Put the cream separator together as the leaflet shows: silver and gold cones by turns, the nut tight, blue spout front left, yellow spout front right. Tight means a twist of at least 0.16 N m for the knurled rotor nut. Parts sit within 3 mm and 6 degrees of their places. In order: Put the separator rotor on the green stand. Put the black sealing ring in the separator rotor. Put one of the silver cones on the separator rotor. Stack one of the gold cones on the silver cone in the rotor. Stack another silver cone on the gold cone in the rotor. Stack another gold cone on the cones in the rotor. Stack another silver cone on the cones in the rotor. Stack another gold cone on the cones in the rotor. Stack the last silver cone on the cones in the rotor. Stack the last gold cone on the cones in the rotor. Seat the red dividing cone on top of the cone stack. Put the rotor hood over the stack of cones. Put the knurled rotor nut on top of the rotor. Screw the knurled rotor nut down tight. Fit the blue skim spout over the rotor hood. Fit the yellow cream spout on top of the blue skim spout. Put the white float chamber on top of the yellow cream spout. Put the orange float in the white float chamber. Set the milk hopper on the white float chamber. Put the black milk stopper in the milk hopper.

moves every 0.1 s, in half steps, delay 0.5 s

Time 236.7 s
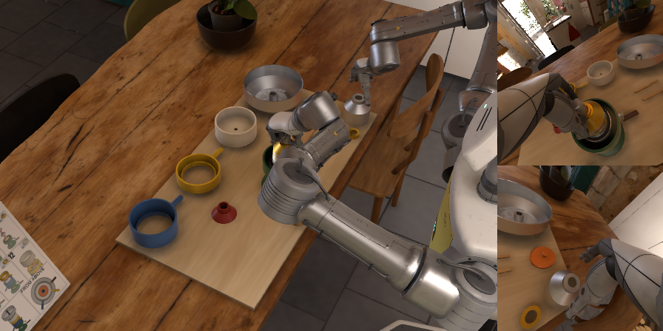C546 R584818631500600500482500598104t509489633i525611635m507613635r489544572e665725595 L522799555507599512587500450014t516469622i518427623m507451568r489454560e517731450

L487482475m500500502
L470482453
L451492430
L433512429498500502500e469504437
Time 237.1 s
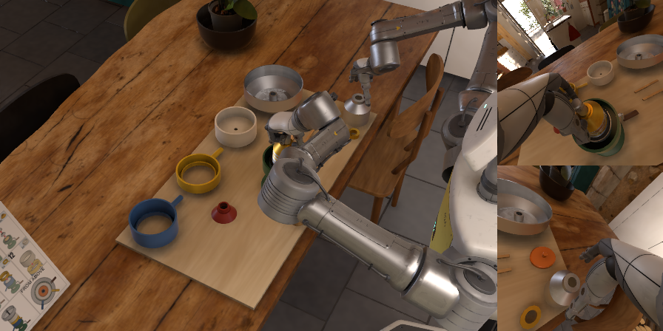C546 R584817631500600500482500598104t509489633i525611635m507613635r489544572e665725595 L522799555507599512587500450023t515477622i517421623m507454577r489457568e517731450

L420530444494500504500
L414548462490500504500
L413554474490500506500
L417562478490500506500e490538498
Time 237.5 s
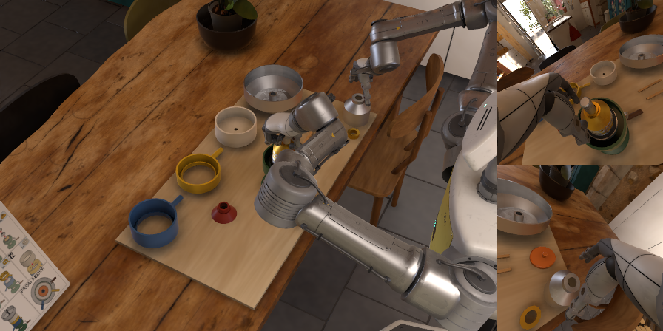C546 R584818631500600500482500598104t509489633i525611635m507613635r489544572e665725595 L518797550507599512587500450024t515477622i517422623m507453580r489457571e514730444

L423568478492500508500e492540502
L431578479494500506500e492554506
L441586483496500504500e494562508
L456580488e496560508
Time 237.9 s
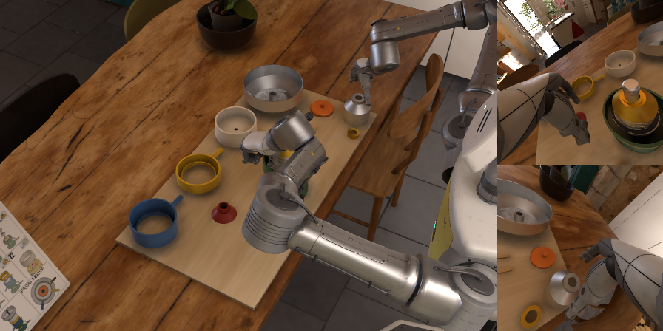C546 R584817631500600500482500598104t509489633i525611635m507613635r489544572e665725595 L502803537505599508587500450024t515477622i517422623m507453580r489457571e508733433

L472562491500500504500e498548506
L486538493
L496516496
hold
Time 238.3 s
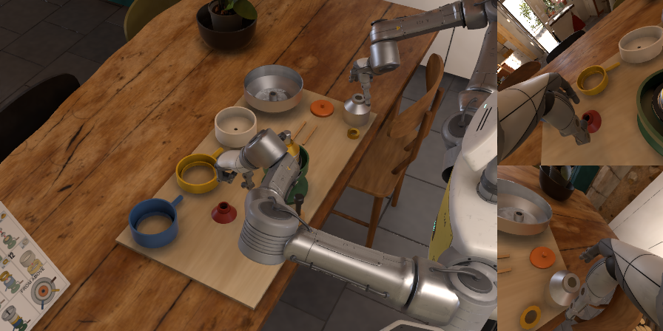C546 R584817631500600500482500598104t509489633i525611635m507613635r489544572e665724595 L485818532502600501587499450024t515477622i517422623m507453580r489457571e506742432

hold
L500510498
L500524498500498500500
L500528498
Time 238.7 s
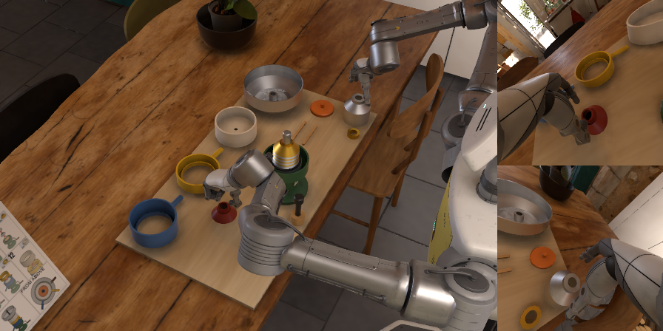C546 R584817631500600500482500598104t509489633i525611635m507613635r489544572e665724595 L478832531501600500586499450024t515477622i517422623m507453580r489457571e505751432

L502522498t500498500i500502500
L502512498t501495500i501505500
L502506498
Lt501495500i501505500
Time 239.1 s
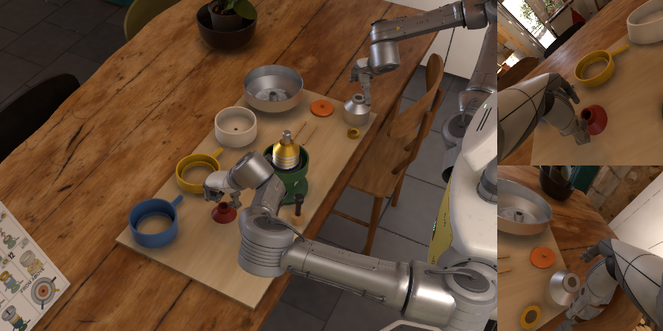C546 R584817631500600500482500598104t509489633i525611635m507613635r489544572e665725595 L478833531500600500587500450024t515477622i517422623m507453580r489457571e505753432

Lt501495500i500505500
Lt500499500i500501500
Lt500496499i500504498m500500498r500500499
Lt500492498i501508497m500500496r500500497
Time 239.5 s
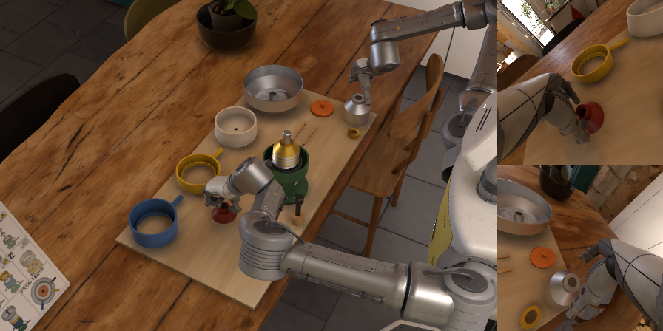C546 R584818631500600500482500598104t509489633i525611635m507613635r489544572e665725595 L478839531500600500587500451021t515475622i517424623m507453580r489457571e505756433

Lt500491497i501509496
Lt501490498i502510497m500500497r500500497
Lt501490498m500500497r500500497
Lt500490498m500500497r500500497
Lt500490498m500500497r500500497
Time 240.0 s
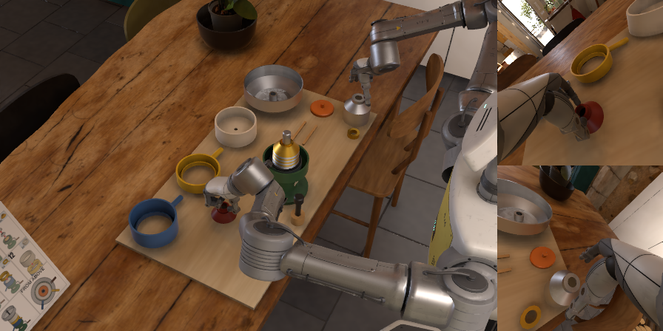C546 R584817631500600500482500598104t509489633i525611635m507613635r489544572e665725595 L478839531500600500587500451016t516472622i518427624m507453580r489457571e505757433

L502496498t500491498m500500497r500499497
L502482498t500491498m500500497r500499497
L504462498t500491497m500500497e502472504
L508432500t500490498i501510497m500499497r500499498e502452500
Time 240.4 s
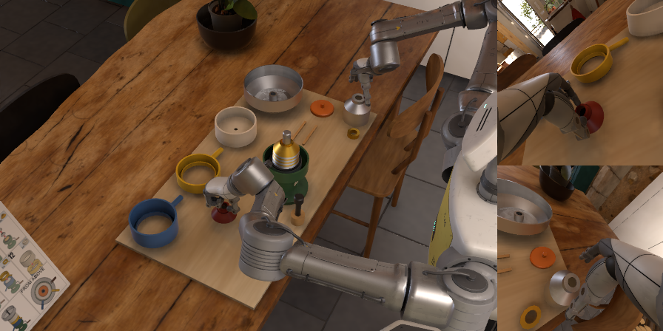C546 R584817631500600500482500598104t509489633i525611635m507613635r489544572e665725595 L478839531500600500587500451014t516470622i518428623m507453575r489456567e505757433

L510406502t501489497e504438498
L512392503t501489497m500499499r500499499e508428500
L512384505t500489496r500499499
L516384507t500489496
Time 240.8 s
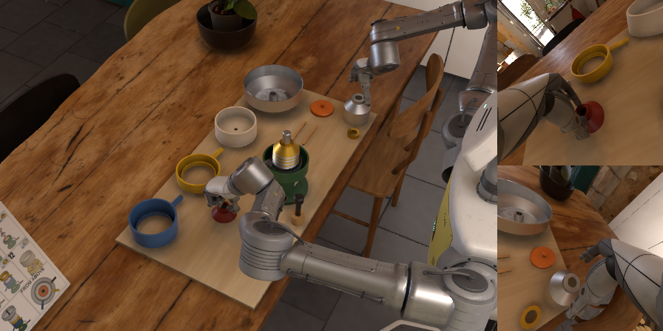C546 R584818631500600500482500598104t509489633i525611635m507613635r489544572e665725595 L478838531500600500587500451012t516470622i518429623m507453571r489456563e505756433

L520388507t500489496
L535394516t500489496e523434515
L549400524t500489496e531434525
L567416533502500500500t500489496
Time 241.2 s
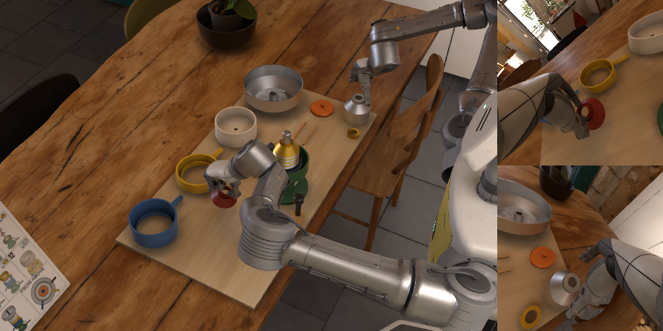C546 R584818631500600500482500598104t509489633i525611635m507613635r489544572e665725595 L479820531500600500587500451012t516469623i518431623m507452568r489455561e506743432

L580434540504500498500t500489496
L590452544504500496500t500489496
L594466546506500496500t500489496
L596480548506500496500t500489496e534488552
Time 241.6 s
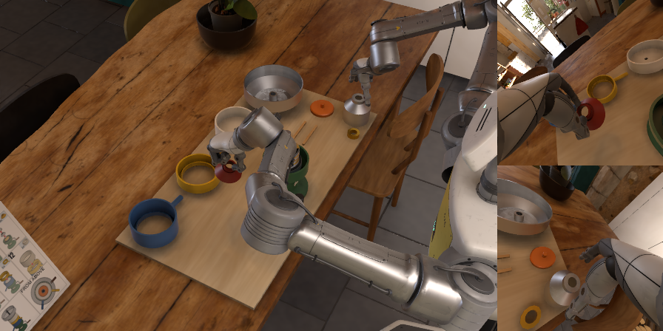C546 R584817631500600500482500598104t509489633i525611635m507613635r489544572e665724595 L484797534500600500587500451012t516469623i518431623m507452568r489454560e509729432

L592490546506500496500t500489496i501508497e536490554
L576494537t500489496
L553496522502502498500t500489496
L528498509502502498500t500489496
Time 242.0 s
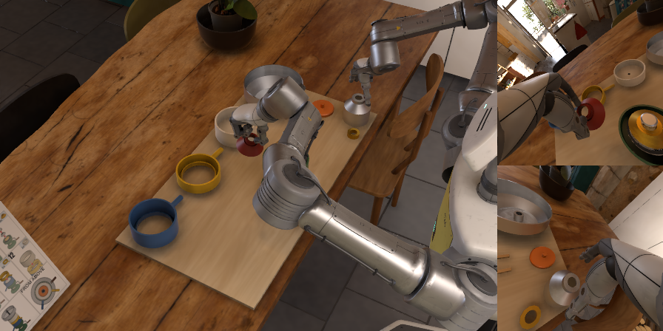C546 R584817631500600500482500598104t509489633i525611635m507613635r489544572e665725595 L500783543501600503587500451012t516469623i518431623m507452568r489454560e515719439

L510498502502500498500t500489496
L502498498t500489496
Lt500489496
Lt500489496
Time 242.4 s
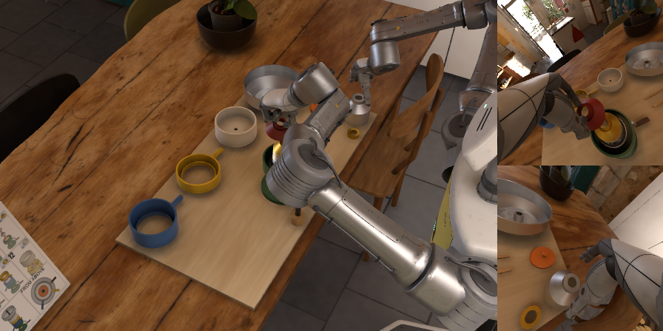C546 R584818631500600500482500598104t509489633i525611635m507613635r489544572e665725595 L518780554503600507587500451012t516469623i518431623m507452568r489454560e522717449

Lt500489496
R502502498t501504501i500499500m500498500 L500500496t500487496i501509497
R502522498i501500500m500499500 L498518492t500486495i502511496
R502544498t500509502i500499500m500497500r500500499 L496534490t500485495
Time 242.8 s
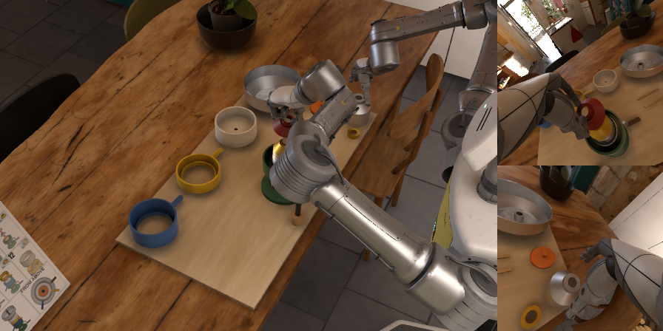C546 R584817631500600500482500598104t509489633i525611635m507613635r489544572e665725595 L522780556504600507587500451012t516469623i518431623m507452568r489454560e523717451

R500556498t500501500i500503499m500499500 L496536492t500485495
R502556498t499500500i500502499 L500530494t500485495
R502546496t500506501i500501500m500496501r500500499 L502524496t500485495
R502530496t500500499i500504499m500499500r500500501 L502522496t500486495
R502516498t500502499i501501499m500496500 L502532496504502498500t500486496
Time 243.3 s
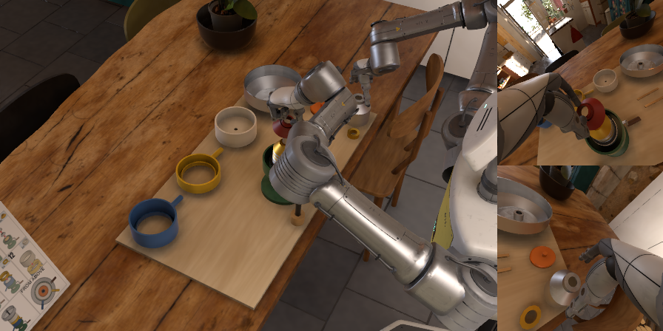C546 R585820631500600500482500598101t509493634i525608636m507612635r489544572e664725596 L522781555504600508587500451012t516469623i518431623m507452568r489454560e522718450

R500510500t500500499m500496499 L500542498506502496500t501487497i502514495e488526497
Rt501504500i500497500m500496500 L500548498506500496500t500489499
Rt501505500i500497499m500495500 L502542496502500496500t500495500i501506499
Rt501505500i500497500m500495500 L504544498t499501502i500500501m500500502r500501503
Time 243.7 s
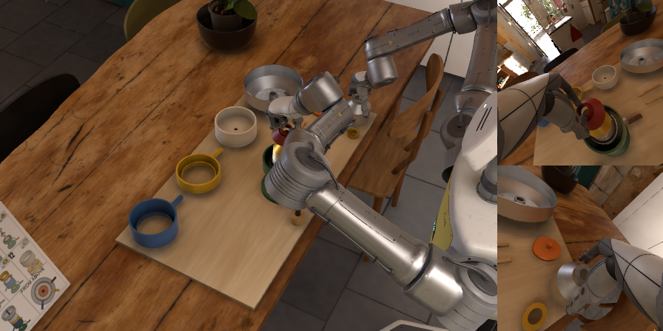C546 R585831631500600500482500598096t510496635i525606637m507610636r489544571e658727599 L521787554504600508587500450012t517469622i518430623m507452568r489454560e521721450

Rt501504500i500496500m500495500 L502544500t497511504i498491504m500502507r500501506
Rt500499500i500495500m500495500 L502544500t496518505i497484505m500501508r500501508
R498500502t500499500m501500500 L502544500496500500500t496521506i497482506r500501506
Ri500496500 Lt496524506i498486503m500500506r500501505
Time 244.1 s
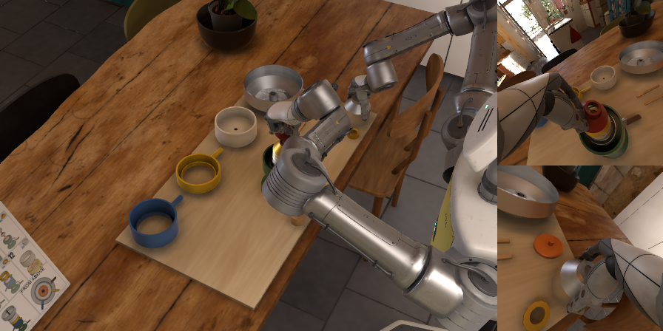C546 R585834631500600500482500598090t510499634i526607636m507605635r489544572e656728600 L521791554506599512587501450000t519458617i520439619m507452568r489454560e519724449

Rt500507500i500499500m500498500r500500499 Lt495526507i499494501r500501503
Rt501515501i500496501m500493500r500500497 Lt495529507i500501500
Rt501523500i499492501m499489499 Lt494531507
Rt501522500i499490501r500500497 Lt494532506
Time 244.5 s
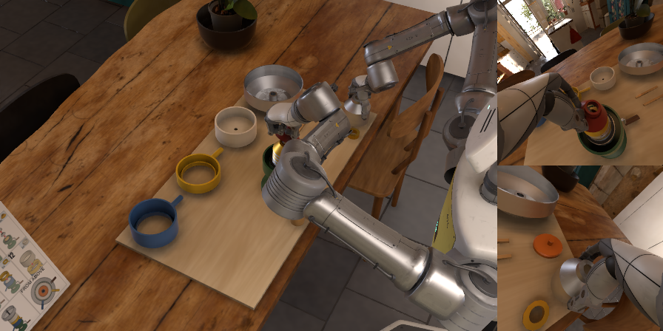C546 R585834631500600500482500598082t511502634i526601636m506600635r489544572e656728600 L521791554507599514587501450000t519458616i518432621m507453574r489455566e518725448

Rt501521499m500489499r500500497 Lt497514504
Rt501521499r500500497 Lt501491500i501504499
Rt501521499r500500497 Lt502482498i501506498m500500497r500500498
Rt500521499r500501497 Lt502484497i501506498m500500496r500500497
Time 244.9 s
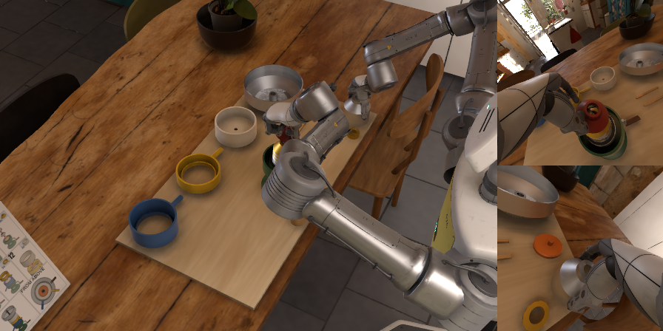C546 R585834631500600500482500598080t511503634i526600636m507599635r489544571e656728600 L520791554507599514587501450012t518464616i516419624m507453580r489456571e518725448

Rt500521499r500501497 Lt501490498i501505499r500500497
Rt500521499r500501497 L500498496t500493499i500504499m500500497r500500497
Rt500521499r500501497 Lt500501501i499494502m500500504r500500503
Rt500521499 Lt500503501i499492502
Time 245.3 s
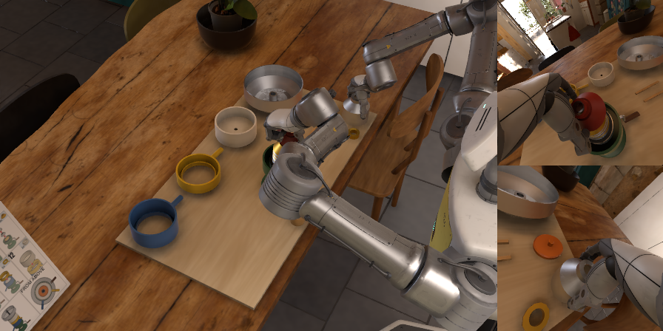C546 R584834632500600500482500598078t511504634i526599636m507598635r489544566e657728600 L521797555507599512587500450036t513490624i517422624m507453580r489456571e518728450

Rt500521499r500501499 Lt499504501
Rt500521499r500501499 Lt500502500
Rt500521499
Rt500521499 Lt500499500
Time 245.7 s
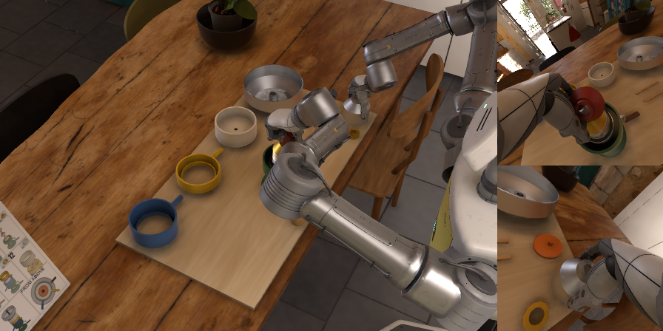C546 R585834631500600500482500598078t511505634i526600636m507599635r489545563e657728600 L521797554507599512587500450017t516474621i518430622m507453576r489456567e518727449

Rt500521499 L500498498502498500500
Rt500521499 L498496496502494504500
Rt500521499 L498496496504490508500t500502500i500497500
Rt499521499 L498496496506486510500t499503500i499497500
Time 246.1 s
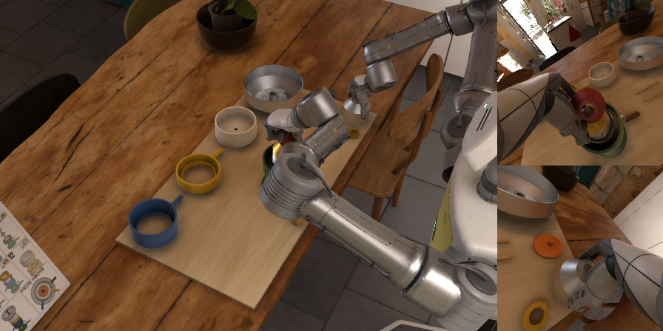C546 R585834631500600500482500598078t511505634i526600636m507599635r489546560e657728600 L521797554507599512587500450024t515478622i517422624m507453580r489456571e518727449

Rt499521499 L498496494505482512500
Rt499521499 L500494494505478516500
Rt499521499 L502494492507476518500
Rt499521499 L502494490507476518500e525492529
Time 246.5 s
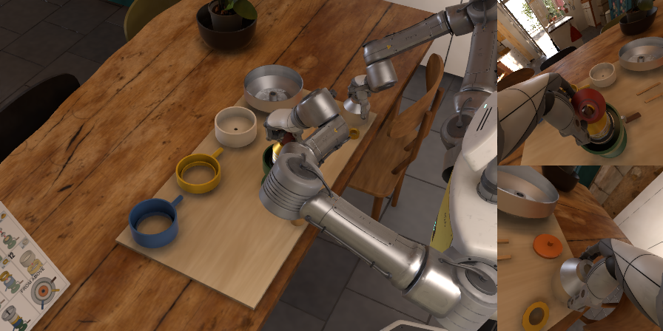C546 R585834631500600500482500598078t511505634i526600636m507599635r489547560e657728600 L520796554505599513588501452024t515477622i517422624m507453580r489456571e518727449

Rt499521499 L502494492507478520500t500499500e529490531
Rt499521499 L504494494505488526500
Rt499521499 L506492496505496530500
Rt499521499 L508492496503500532500t500499500
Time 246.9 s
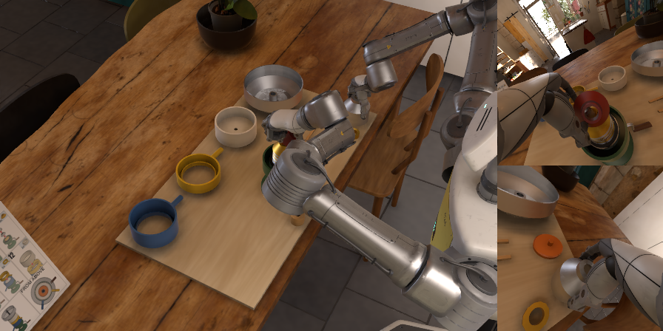C546 R585834631500600500482500598078t511505634i526600636m507599635r489547560e657728600 L519796554495598516592511464028t515481622i516419624m507453580r489456571e520726452

Rt499521499 L508490498503500532500
Rt499521499 L508492498502500534500e521514529
Rt499521499 L508492498503502532500e509530524
Rt499521499 L508494500501508526500e499530514
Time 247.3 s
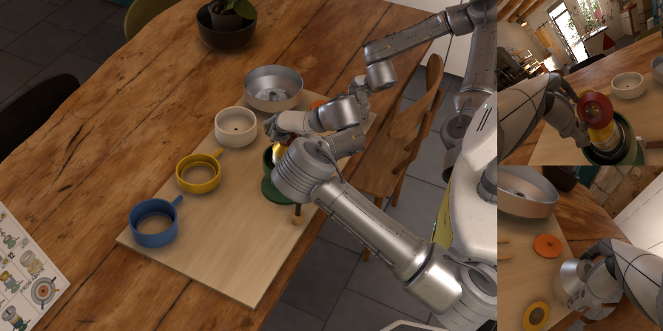C546 R585834631500600500482500598078t511505634i526600636m507599635r489547560e657728600 L519794553477595519594528478028t515481622i516419624m507453580r489456571e525724457

Rt499521499 L508494500497514522500e502512508
Rt498521499 L508496502493522520500e502502502
Rt498521499 L508496504491526518500e494500494
Rt498521499 L508496502491526518500
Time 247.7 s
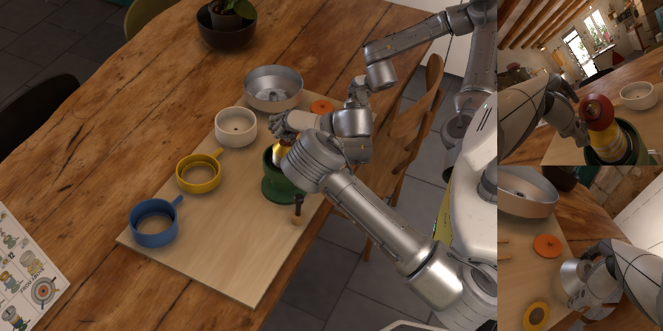C546 R585834631500600500482500598078t511505634i526600636m507599635r489547560e657728600 L519792553455587521584549479028t515480622i516419624m507453580r489456571e529724463

Rt498521499 L508496502491526516500
Rt498521499 L508496502491526516500
Rt498521499 L508496502489526516500
Rt498521499 L508496504485524513500
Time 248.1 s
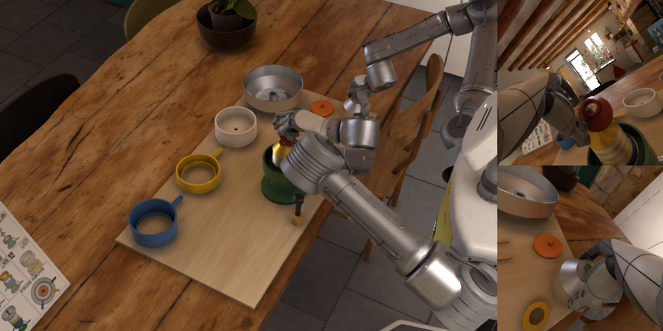C546 R585834631500600500482500598078t511505634i526600636m507599635r489547560e657728600 L521791554443578524572562469028t515480622i516419624m507453580r489456571e529726464

Rt498521499 L508498504483524511500e506474492
Rt498521499 L508498502482522509500
Rt498521499 L508498502480522509500
Rt498521499 L508498504480522509500
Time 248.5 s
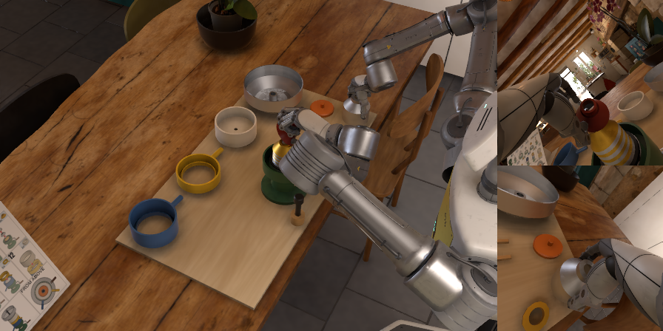C546 R585834631500600500482500598078t511505634i526600636m507599635r489547560e657728600 L522790555438573530556567452028t515480622i516419624m507453580r489456571e528724462

Rt498521499 L508498502481524511500
Rt498521499 L510498502481524511500e506478492
Rt498521499 L508500502482522509500e508478494
Rt497520499 L508500500484518507500
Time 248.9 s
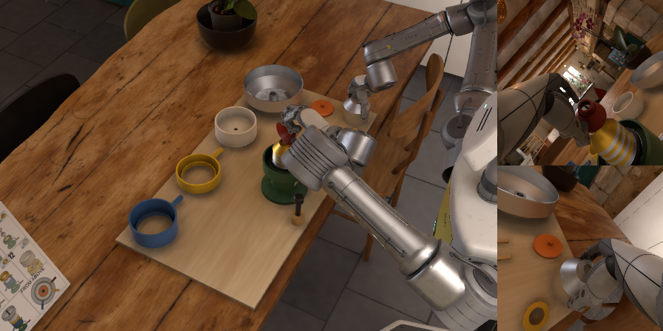C546 R585834631500600500482500598078t511505634i526600636m507599635r489547560e657728600 L523790556437571532540565435028t515480622i516419624m507453580r489456571e530719460

Rt497520499 L506498500488514505500
Rt497521499 L504498498492510504500
Rt497521499m501489500 L502498498
Rt497521499
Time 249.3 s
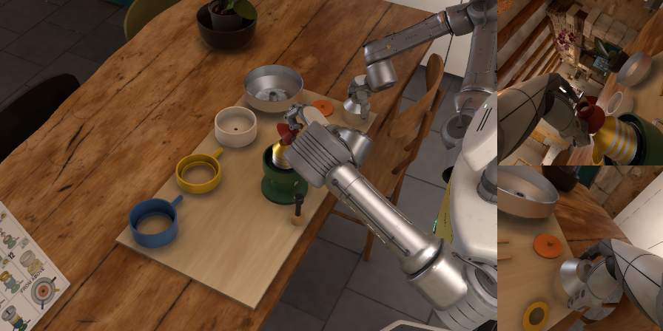C546 R585834631500600500482500598078t511505634i526600636m507599635r489547560e657728600 L525790558437571532523556421028t515480622i516419624m507453580r489456571e531714458

Rt497520499 L500498498500500500500
Rt497521499m500489499
Rt497521499
Rt497521499 L502498498
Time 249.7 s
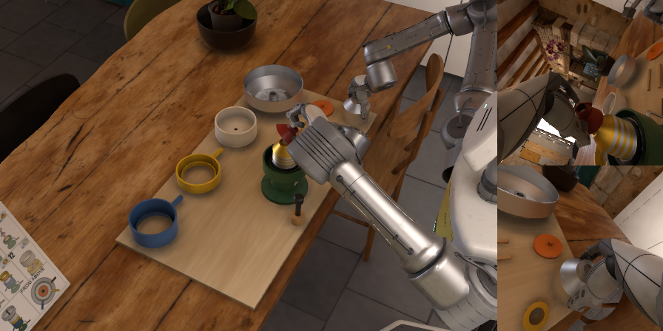C546 R585834631500600500482500598078t511505634i526600636m507599635r489547560e657728600 L526790558437571532512549414028t515480622i516419624m507453580r489456571e532710457

Rt497521499 Le494510500
Rt497521499 Le472532491
Rt497521499 Le453558484
Rt497521499 Le445572479
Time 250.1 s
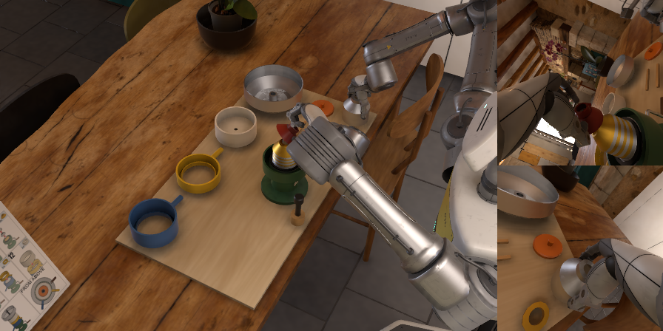C546 R585834631500600500483500598078t511505634i526600636m508599635r489547560e657728600 L526790558437571532511548413028t515480622i516419624m507453580r489456571e531710457

Rt497521499 Le449578480
Rt497521499 Le455582482
Rt497521499 L502500498498498502500e474558493
Rt497521499 L500500500494494504500e501520512
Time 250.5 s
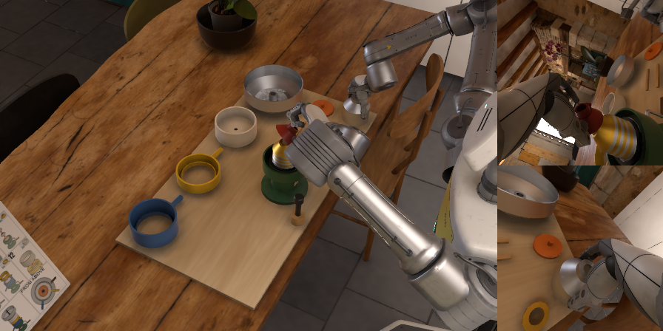C546 R585834631500600500483500598078t511505634i526600636m507599635r489547560e657728600 L526790558437571531511548413028t515480622i516419624m507453580r489456571e529713456

Rt497521499 L504500502486488503500
Rt497521499 L506498504480480505500
Rt497521499 L506498506478476505500t500498499i500503499m500500499
Rt497521499 L504500508478476505500t500495499i501506499m500500497r500500498
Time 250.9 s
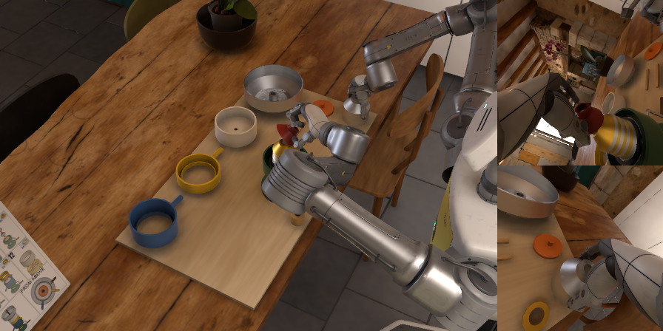C546 R585834631500600500482500598078t511505634i526600636m507599635r489547560e657728600 L526790558437571531511548413028t515480622i516419624m507453580r489456571e519728451

Rt497521499 L504500504482482505500t500494499i501507498m500500496r500500497e534496538
Rt497521499 Lt500501501i500498501m500500501r500500501e505524516
Rt497521499 Le486542501
Rt497521499 L498498498496496500500t500502501i500497501e492538506
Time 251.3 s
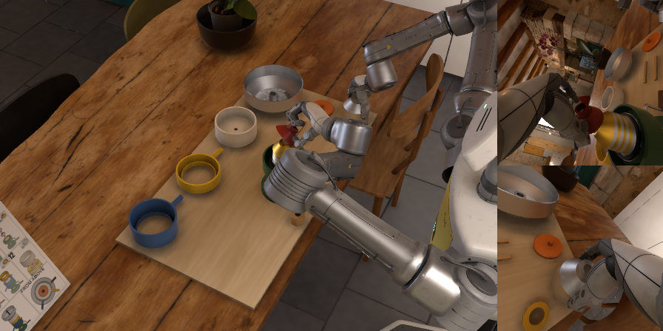C546 R585834631500600500482500598078t511505634i526600636m507599635r489547560e657728600 L526791559434572518518540410028t515480622i516419624m507453580r489456571e522728456

Rt497521499 L498500504488488503500t500499500e515524525
Rt497521499 L502500506486486505500i500501500e521526531
Rt497521499 L506500502492492504500e507540520
Rt497521498 Le492548506
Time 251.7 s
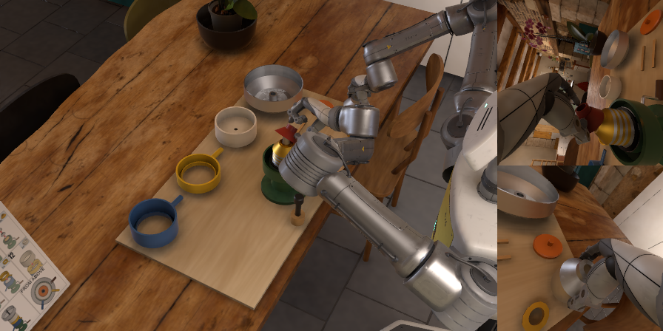C546 R585834631500600500482500598078t511505634i526599636m507599635r489547560e657728600 L526791559430572501529529409021t515476622i517424622m507453578r489456569e528727463

Rt497521498 L498498496498498500500t500498500i500502500e492542502
Rt497521499 L498498500494494502500t500497499i500503499r500500499e507524512
Rt497521499 L502500500492492504500t500494499i500506499m500500497r500500497
Rt497521499 L504500500t500495499e519494519
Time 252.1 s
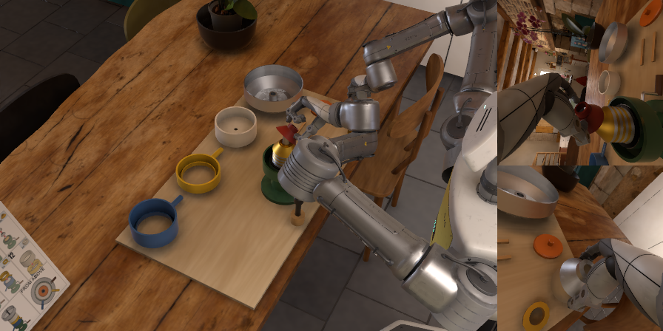C546 R585834631500600500482500598078t511505634i526599636m507599635r489547560e657728600 L526791560430571491534523409024t515478622i517421623m507453580r489456572e528734466

Rt497521499 L502500498498498500500t500495499i501504499m500500496r500500497e512486509
Rt497521499 Lt500495500i501504499m500500497r500500497
Rt497521499 Lt500497500i500502500m500500497r500500497
Rt497521499 Lt500498500m500500497r500499497
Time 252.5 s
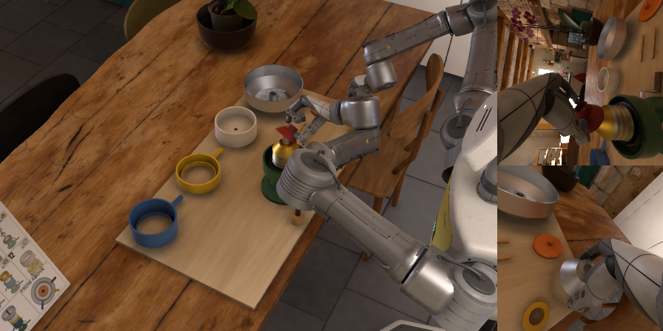C546 R585834631500600500483500598078t511505634i526600636m507599635r489547560e657728600 L525791560430570487537520409023t515477622i517423623m507453580r489456571e527741467

Rt497521499 Lt500499500i500501500m500499499r500499499
Rt497521499 Lt500498500i501503499
Rt497521499 L498502498t500496500i501504499m500500499r500500499e506494504
Rt497521499 L498502500t500495500i501505499m500500498e510488506
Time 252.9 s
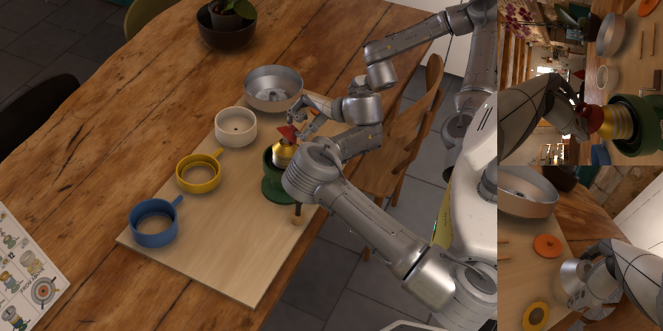C546 R585834631500600500482500598078t511504634i526599636m507598635r489547560e657728600 L526791560430569483539518410018t516473621i518426623m507453576r489456567e529739469

Rt497521499 Lt500495500r500499498
Rt497521499 Lt500495499i500504499
Rt497521499 Lt500495499m500500499
Rt497521499 Lt500495499
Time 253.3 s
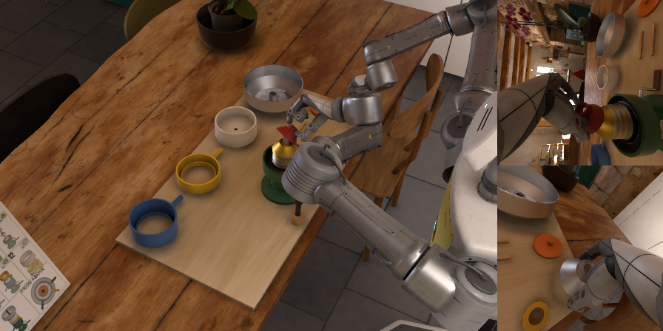C546 R585834631500600500482500598078t511504634i526599636m507598635r489547560e657728600 L526791560430569483539518410018t516473622i517426623m507452573r489455565e530739469

Rt497521499
Rt497521499
Rt497521499 L498500496502500500500
Rt497521499 L498496496506498494500e498492496
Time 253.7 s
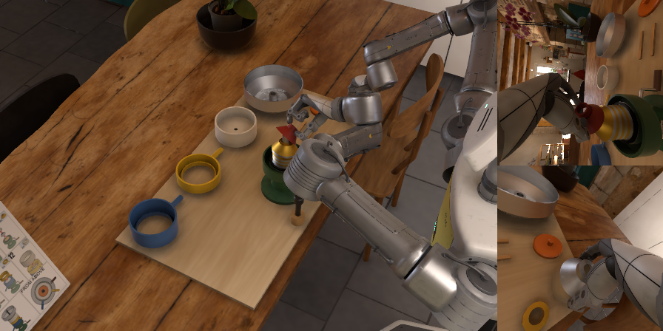C546 R585834631500600500482500598078t511504634i526599636m507598635r489547560e657728600 L526791560430569483539518410018t516473622i518426623m507452572r489454563e530737469

Rt497521499 L498492496509498488500e496484492
Rt497521499 L496488494513496481500e489482483
Rt497521499 L494484490517494477500t500496500i500504499e477492475
Rt497521499 L493484488519494475500t500496500i501504500m500499499r500500499e469506471
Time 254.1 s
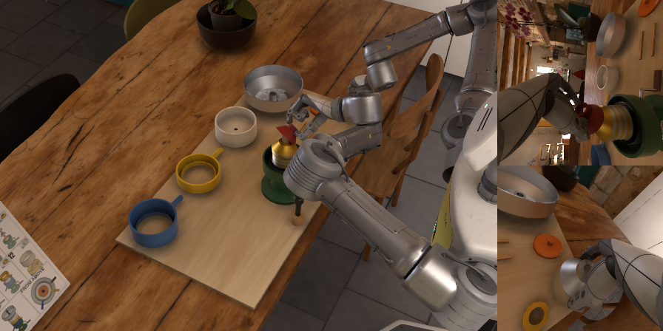C546 R585834631500600500482500598078t511504634i526599636m507598635r489547560e657728600 L526791560430569483539518410018t516473622i517426623m507452571r489454563e530737469

Rt497521499 L493488488519496475500t500496500i501504500m500499498r500500498e467514468
Rt497521499 L490488490517496475500t500496500i500504500r500499498
Rt497521499 L491490488517494475500t500501501i499497501m500501510r500502509
Rt497521499 L494494492511496484500t500498501
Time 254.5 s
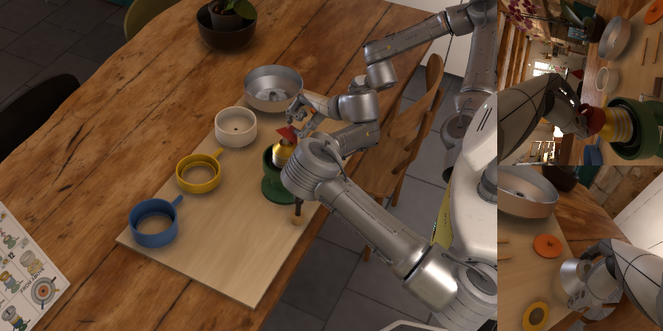C546 R585834631500600500482500598078t511504634i526599636m507598635r489547560e657728600 L526790560438577487544520412012t517469621i518430622m507452571r489454563e529734467

Rt497521499 L498496496504500494500t500497501r500502508
Rt496521499 L502498498t501496500
Rt496521499 Lt501495500
Rt496521499 Lt501495500
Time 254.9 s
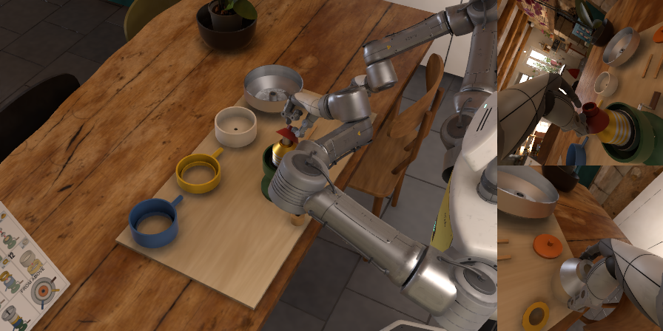C546 R585834631500600500482500598078t511504634i526599636m507598635r489547560e657728600 L524788558454589497551523417005t517465621i519435622m507452569r489454561e522735459

Rt496521499 Lt501495500
Rt496521499 Lt501495500
Rt496521499 Lt500499500i500501500
Rt496521499 Lt500497499i501505499m500500499r500500498
